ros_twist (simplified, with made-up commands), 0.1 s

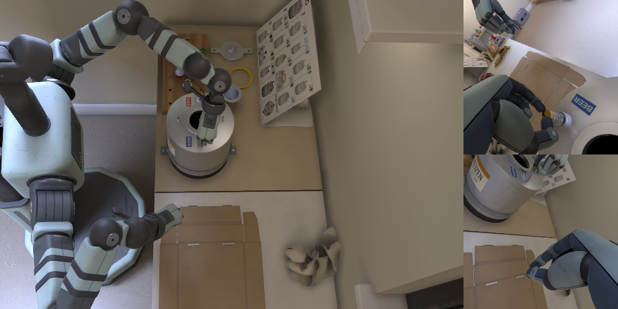R 360 -265 1047, 0 0 -100, 83 56 0, 0, tips 13 37 104, 14 46 105, 5 37 57, -8 35 50. L 481 -23 1023, -4 4 -100, 30 95 3, 4, tips 14 -26 90, 15 -48 91, 6 -37 57, -8 -35 50. Base. Camera 372 -599 2264, 14 38 -91, 99 -14 9

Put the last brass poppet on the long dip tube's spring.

right_twist: {linear: {x: 0.000, y: 0.000, z: 0.000}, angular: {x: 0.00, y: 0.00, z: 0.00}}
right_gripper: {position: 0.000}
right_thumb: {thumb_x: 0.000, thumb_y: 0.000, thumb_z: 0.000}
right_index: {index_x: 0.000, index_y: 0.000, index_z: 0.000}
right_middle: {middle_x: 0.000, middle_y: 0.000, middle_z: 0.000}
right_ring: {ring_x: 0.000, ring_y: 0.000, ring_z: 0.000}
left_twist: {linear: {x: -0.001, y: 0.002, z: -0.003}, angular: {x: 0.00, y: 0.00, z: 0.04}}
left_gripper: {position: 0.001}
left_thumb: {thumb_x: 0.000, thumb_y: 0.000, thumb_z: 0.000}
left_index: {index_x: -0.005, index_y: -0.010, index_z: 0.005}
left_middle: {middle_x: 0.000, middle_y: 0.000, middle_z: 0.000}
left_ring: {ring_x: 0.000, ring_y: 0.000, ring_z: 0.000}
cmd_vel: {linear: {x: 0.000, y: 0.000}, angular: {z: 0.00}}
